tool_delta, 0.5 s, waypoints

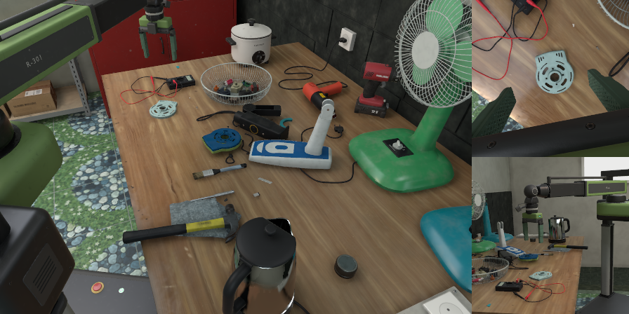R -294 569 1276, 0 100 -1, 98 0 -20, 103. Camera 793, 0 65 76, 100 0 0

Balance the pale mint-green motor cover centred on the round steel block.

R500500620500500500500
